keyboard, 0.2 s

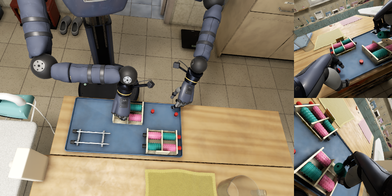R -37 850 339, -23 96 18, 3 19 -98, 18, tips 15 24 124, 15 69 125, 6 45 63, -10 43 56, -22 42 51. L 212 870 410, -34 94 1, 4 0 100, 24, tips 15 -20 124, 15 -74 126, 6 -44 74, -10 -40 66, -22 -40 59. Camera 937, 9 89 44, 100 -10 0

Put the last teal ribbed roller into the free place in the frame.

R> a3 f12 s1 j4 x15
